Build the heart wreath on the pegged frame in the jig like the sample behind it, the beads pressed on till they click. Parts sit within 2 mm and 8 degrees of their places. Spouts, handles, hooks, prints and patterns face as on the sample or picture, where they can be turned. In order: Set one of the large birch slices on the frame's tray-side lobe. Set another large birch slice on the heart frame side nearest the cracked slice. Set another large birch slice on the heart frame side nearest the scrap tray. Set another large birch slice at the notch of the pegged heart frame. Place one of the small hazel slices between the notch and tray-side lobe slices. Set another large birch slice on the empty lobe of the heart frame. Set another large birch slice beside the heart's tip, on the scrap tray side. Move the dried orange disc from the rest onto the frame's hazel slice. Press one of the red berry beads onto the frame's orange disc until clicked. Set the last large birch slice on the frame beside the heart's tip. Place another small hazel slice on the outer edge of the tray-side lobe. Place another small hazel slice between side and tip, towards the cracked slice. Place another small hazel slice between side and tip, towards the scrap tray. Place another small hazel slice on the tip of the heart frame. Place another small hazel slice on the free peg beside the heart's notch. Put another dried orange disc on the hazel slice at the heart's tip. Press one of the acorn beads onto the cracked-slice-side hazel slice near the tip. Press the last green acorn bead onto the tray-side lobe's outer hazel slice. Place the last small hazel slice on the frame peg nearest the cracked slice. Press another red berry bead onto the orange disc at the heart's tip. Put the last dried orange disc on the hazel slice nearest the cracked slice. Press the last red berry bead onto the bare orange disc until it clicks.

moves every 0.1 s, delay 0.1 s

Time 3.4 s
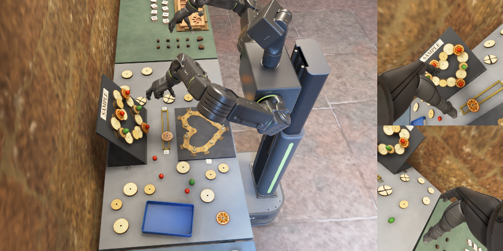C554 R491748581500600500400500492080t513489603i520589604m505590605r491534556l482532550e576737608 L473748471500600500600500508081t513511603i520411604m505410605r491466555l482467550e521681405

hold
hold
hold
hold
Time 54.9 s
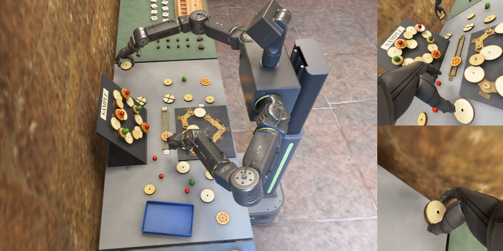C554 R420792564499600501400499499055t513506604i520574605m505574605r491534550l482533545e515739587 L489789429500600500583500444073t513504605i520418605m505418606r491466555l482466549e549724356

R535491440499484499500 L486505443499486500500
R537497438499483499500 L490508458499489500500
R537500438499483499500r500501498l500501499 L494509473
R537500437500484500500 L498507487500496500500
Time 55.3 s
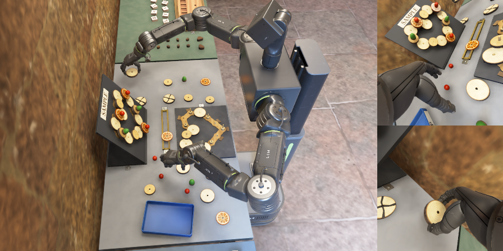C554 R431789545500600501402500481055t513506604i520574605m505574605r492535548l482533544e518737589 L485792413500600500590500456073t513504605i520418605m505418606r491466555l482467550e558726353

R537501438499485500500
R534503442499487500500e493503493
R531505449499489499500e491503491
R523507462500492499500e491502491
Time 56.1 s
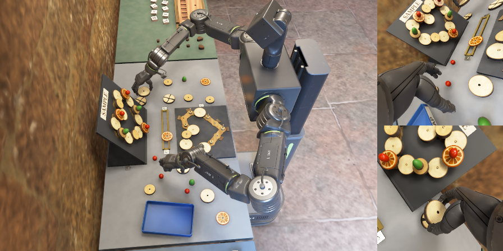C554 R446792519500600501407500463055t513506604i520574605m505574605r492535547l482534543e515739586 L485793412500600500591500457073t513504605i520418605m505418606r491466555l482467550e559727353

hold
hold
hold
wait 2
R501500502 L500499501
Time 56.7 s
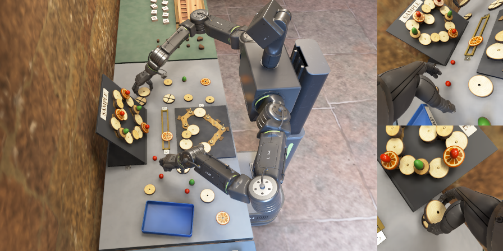C554 R446792519500600500408500462055t513506604i520574605m505574605r492535547l482534543e515739586 L485793412500600500591500457073t513504605i520418605m505418606r491466555l482467550e559727353

hold
hold
hold
hold
B496501500
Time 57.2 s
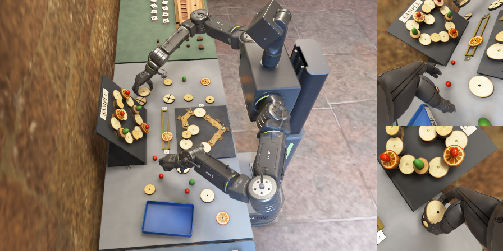C554 R446793519500600500408500462055t513506604i520574605m505574605r492535547l482534543e515739587 L485793412500600500591500457073t513504605i520418605m505418606r491466555l482467550e558727353

B486502500
B471505500
B456507500
B445509499
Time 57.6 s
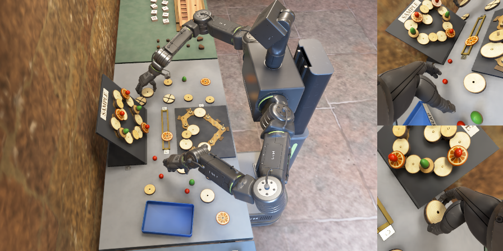C554 R456793519500600500408500462055t513506604i520574605m505574605r492535547l482534543e526739586 L494793412501600500590500457073t513504605i520418605m505418606r491466555l482467550e569727352

B441509499
B442509500
B448508500
B458507500
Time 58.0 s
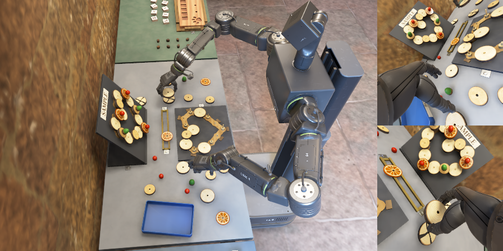C554 R481792517500600500407500462055t513506604i520574605m505574605r492535547l482534543e549739584 L520792410500600500590500457073t513504605i520418605m505418606r491466555l482467550e592727350

B472504499
B487502500
hold
hold
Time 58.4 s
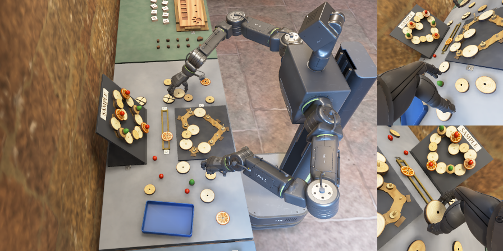C554 R488792516500600500407500462055t513506604i520574605m505574605r492535547l482534543e557740583 L527792409500600500590500457073t513504605i520418605m505418606r491466555l482467550e600727350

hold
hold
hold
R502498500
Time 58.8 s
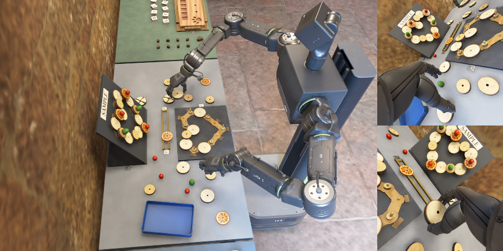C554 R488792516500600500407500462055t513506604i520574605m505574605r492535547l482534543e557739584 L526792409500600500590500457073t513504605i520418605m505418606r491466555l482467550e600727349

hold
hold
R502496496 L500495497
R505491490500501500500 L499491492
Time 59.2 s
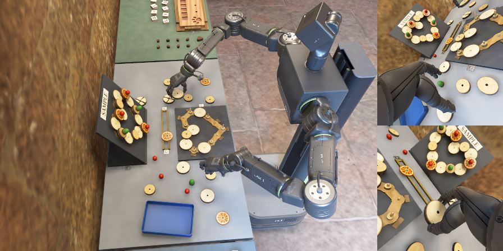C554 R487793516500600500407500462055t513506604i520574605m505574605r492535547l482534543e557739583 L526792409500600500590500457073t513504605i520418605m505418606r491466555l482467550e600727349

R510489475500503500500 L494490478
R513493461500504500500 L489495465
R515505450500506500500 L487514458
R515518449500507500500 L487533460
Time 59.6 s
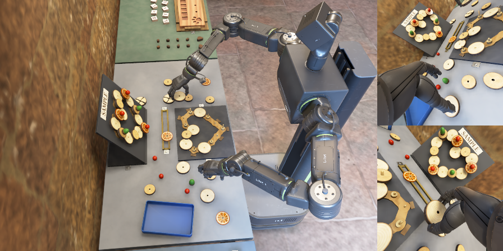C554 R491791506500600500406500466055t513506604i520574605m505574605r492535547l482534543e552740578 L523791400500600501590500457073t513504605i520418605m505418606r491466555l482467550e604727349

R513534459500507500500e482521470 L491547471
R510544473500506500500e489524476 L495550483
R506541486e494520483 L499541493
R504531495500503501500 L501529499
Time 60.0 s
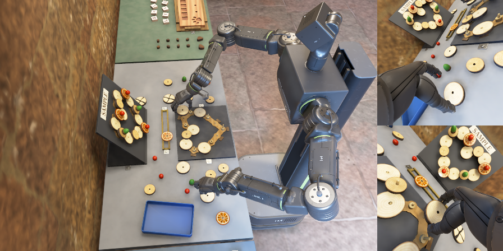C554 R494803494501600500404501473055t513506604i520574605m505574605r492535547l482534543e548747570 L521807392501600501590500457073t513504605i520418605m505418606r491466555l482467550e600730349

R502517499 L502515500
hold
hold
L501500501
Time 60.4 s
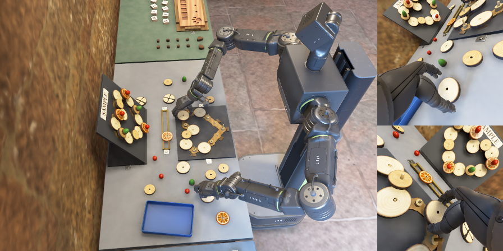C554 R494807494500600500403500474055t513506604i520574605m505574605r492535547l482534543e548750569 L521811392500600500590500457073t513504605i520418605m505418606r491466555l482467550e599731350

hold
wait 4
R502500501t502517499r500501499l500501499
R503501501
R503502501
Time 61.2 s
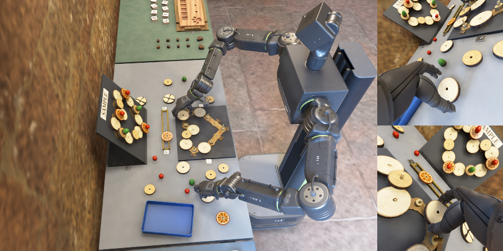C554 R495808494500600500403500474055t514506605i520574605m505574605r492536547l482535543e548750569 L521811392500600500590500457073t513504605i520418605m505418606r491466555l482467550e599731350

R502504501
R502505501
R501505501
R501505501
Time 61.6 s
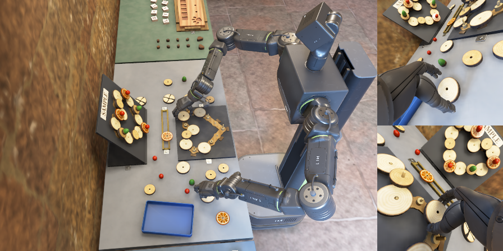C554 R495809494500600500403500474055t514506605i520574605m505574605r492536547l482535542e548751569 L521811392500600500590500457073t513504605i520418605m505418606r491466555l482467550e599731350

R501505501
R501505501
R501505501
R501504500t500516499
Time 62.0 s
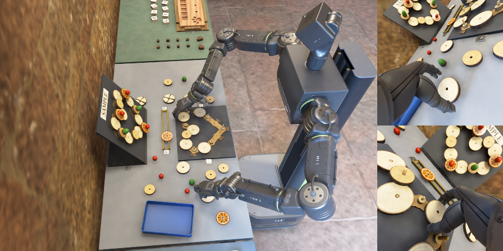C554 R495811494500600500403500474055t514506605i520574605m505574605r492536547l482535542e548752568 L521811392500600500590500457073t513504605i520418605m505418606r491466555l482467550e599731350

hold
hold
hold
R501500501t500508500i500496500m500496500 L501506501t500495500i500504500m500504500
R501499501t501500500i501500500m500499500 L502512501
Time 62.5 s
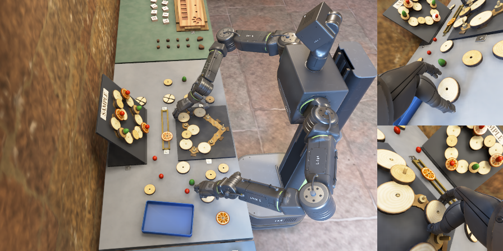C554 R495811494500600500403500474055t514506605i520574605m505574605r492536547l482535542e548752568 L521811392500600500590500457072t513503605i520419606m505419606r491466555l482467550e599731350

Rt500499500i500501500m500501500 L502515501i500504500m500504500
Rt500498500i500502500m500502500 L502511501t500496500i500504500m500504500
Rt500498500i499502500m500502500 L501506501t500496500i500504500m500505500
R501498501t500498500i500503500m500503500 Lt500496500i500504500
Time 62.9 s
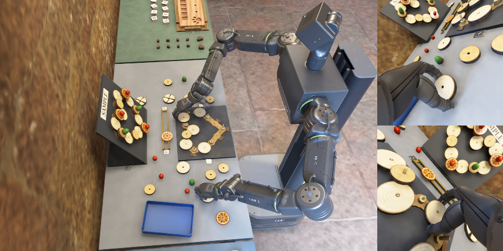C554 R495811494500600500403500474059t514503605i520576605m505576605r492536547l482535542e548752568 L521815392500600500590500457061t513497605i520424606m505423605r491466555l482467550e597732350

R501492501t500492500i500508500m500507500r500499503l500499503 Lt500496500i500504500m501505500
R500485498t499493500i500506500 Lt500496500i500504500
R498481489499499500500r500498506l501498505 Lt500501500i500499500m500505500
R496482476r500499503l500499503 L502500500t499500500i500499500m500501500
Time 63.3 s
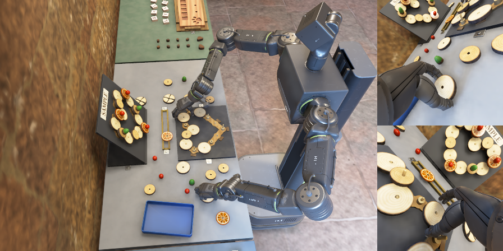C554 R495808493500600500403500474073t513496605i520582605m505582605r492535550l482534545e548750568 L521815392500600500590500457058t513496605i520426605m505426605r491466555l482467550e597732350

R490487459499496499500e480496466 L502495500t500494500i500503500m500503500
R483493447500494500500r500500502l500500501e476498452 L502487502t501486500i500506500m500505500r500500498l501500498
R469496445500492500500l501500501 L502469510t501483499i499508500m500507499
R459499451500491500500 L504456522m500507499r500500497
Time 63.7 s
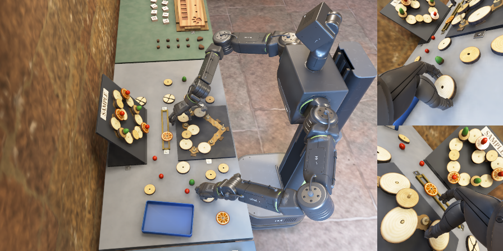C554 R489805478501600500405501469074t513496605i520582605m505582605r492534553l482533548e541750555 L521812393500600500590500457055t513494605i520426605m505426606r491466554l482467549e599731350

R456503463500491501500r500500502l500500501 L508459539i499509500m500508499l501500498
R460508475499492501500l500500501 L511472556499500500500r500500498
R472512486499494501500l500500502 L513486566r500500498l501500498
R484513494499496501500 L513494571t501485499i500508500m500508499r500500498l500500498
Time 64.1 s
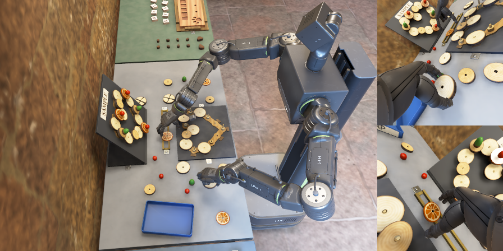C554 R476807468501600500408501460074t513496605i520582605m505583605r492534555l482533549e537750541 L524801408500600499591500457055t513494605i520427605m505426605r492466552l483467547e596730350

L514497572
R499504501 L514498573r500500498l500500498e449505523
R500501501 L515499573
L514499573
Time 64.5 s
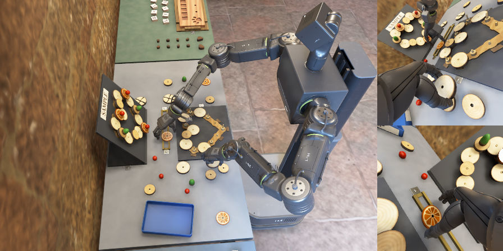C554 R474809467501600500409500458074t513496605i520582605m505582605r492534555l482533550e537751539 L528801431500600499591500458055t513494605i520427605m505426605r492467550l482467544e581732357

L514500573r500499498l500499499
L514500572e444513550
L515505571
L514510567
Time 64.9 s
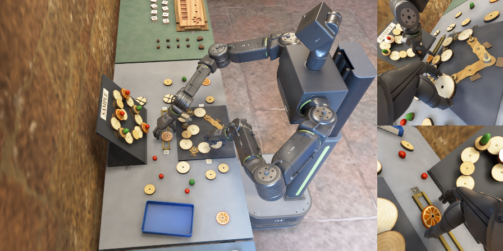C554 R474810467500600500409500458074t513496605i520582605m505582605r492534555l482533550e537751539 L532801455500600499591500458055t513494605i520427605m506426605r492466548l482466543e562736372

L511516550
L507518531
L504514513
L502507504
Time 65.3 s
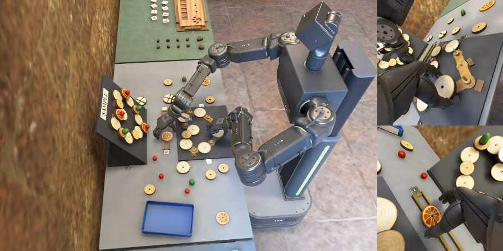C554 R474810467500600499409500458074t513496605i520582605m505582605r492534555l482533550e537751539 L535807468500600499591500458055t513494605i520427605m506426605r492466548l482466543e554743385

hold
hold
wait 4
R502500500 L501501500
R501502501 L501502500
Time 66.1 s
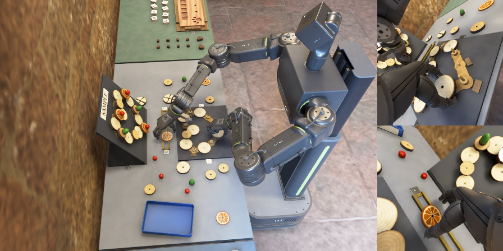C554 R474810467500600499409500458074t513496605i520582605m505582605r492534555l482533550e537752539 L535807468500600500590500457055t513494605i520427605m506426605r492466548l482466543e554744385

R501504501 L501504499
R501505501 L501506500
R502505501 L501507500e499500501
R502505501 L501507500e499501502
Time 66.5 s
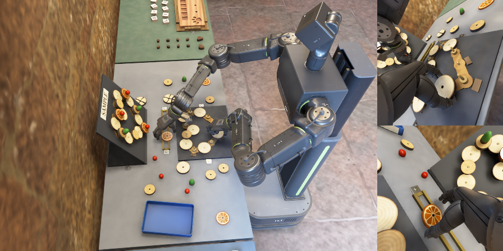C554 R474811467500600499409500458074t513496605i520582605m505582605r492534555l482533550e538752539 L535809468500600500591500458055t513494605i520427605m506426605r492466548l482466543e554745385

R501505501 L501506500
R501506500 L501506500
R501504500 L501505500
hold
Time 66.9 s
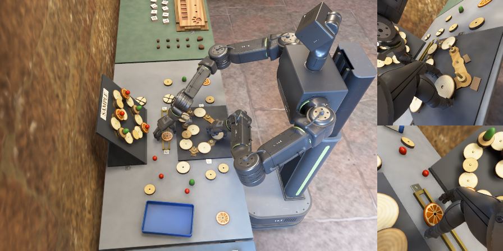C554 R474813467500600500409500458074t513496605i520582605m505582605r492534555l482533550e538753538 L535811468500600500590500457055t513494605i520427605m506426605r492466548l482466543e554746385

R501500500
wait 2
R500500500t500503500i500498500m500498500 Lt501488499i499506500m500506499r500499499l500499500
R499500500t500505500i500496500m500495500 Lt500496500i500502500m500502500r500499500
R499500500i500496500 Lt500501500i500499500m500499500r500501500l500501500
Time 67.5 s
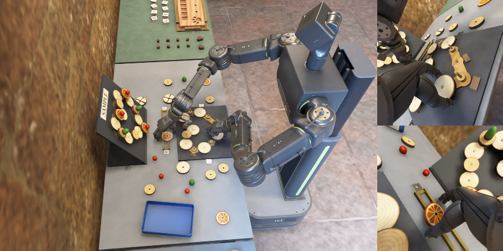C554 R474814467500600499409500458069t513498605i520580606m505581605r492534555l482533550e538754538 L535811468500600500590500457056t513495604i520427605m506426605r492465547l482466543e554746385

R498500500t499504500i500496500m500495500 Lt500501500m500498500r500501500l500501500
R499499500t499504500i500496500m500495500 Lt500502500i500498500m500498500
R500499500t500504500i500496500m500495500 L501499501t500502500i500497500m500497500
Rt500504500i500496500m500495500 L501493501t500506500i500494500m500495500r500500501l500500501
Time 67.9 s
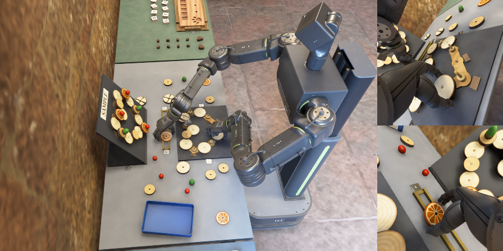C554 R473814467501600499409500458059t512503605i520575605m505574605r492534555l482533550e538754537 L535812468500600500590500457060t513497604i520424605m506424605r492466548l482467543e554746385

Rt500504500i500496500m500495500 L500485499m500495500r500500503l500500503
Rt500504500i500496500m500495500 L496475490r500500506
Rt500504500i500496500m500495500 L490471478l501501504
Rt500499500i500496500m500495500 L481476461e521472464
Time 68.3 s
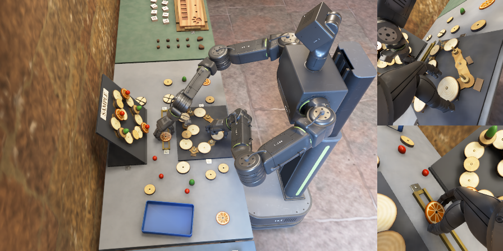C554 R473814467500600499409500458051t513506605i520571605m505570605r492534555l482533550e538754537 L533805465500600500590500457070t513502604i520419605m506419605r492466553l482467546e555741382

R501498500i500495500m501500500 L474485448r500500502l501500503
R501493500t500504500i500499500m500499500 L469493440r500500502l500500502
R502486500500499500500t501512500i500499500m500498499r500500499l500500498 L466497437
R507473500500498500500t501516499i500498500m500494499r500500497l501500498e496485508 L461498439l500500501
